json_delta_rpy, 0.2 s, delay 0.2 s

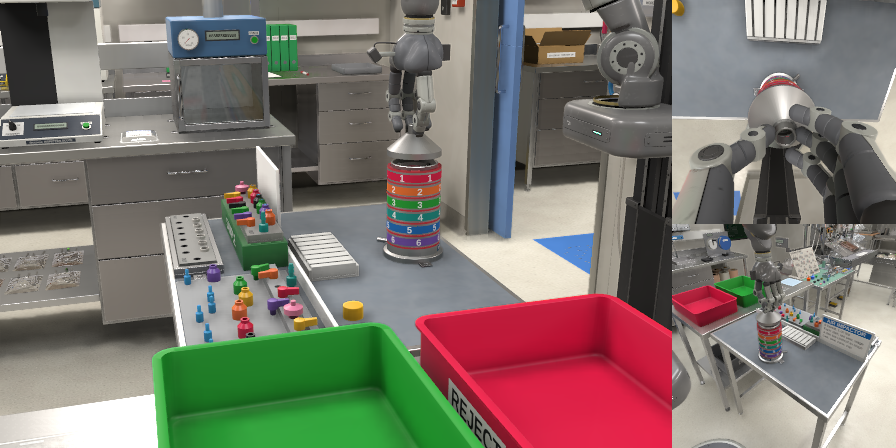R 545 60 279, 1 -6 -100, 7 -100 6, 22, tips 0 -22 176, 30 14 176, 0 23 179, -30 14 176. Base. Camera 962 1497 539, -17 -94 -30, -98 18 -1

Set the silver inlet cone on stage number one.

{"arm": {"grip": 0.05, "index": {"index_x": 0.0, "index_y": 1.0, "index_z": 1.0}}}
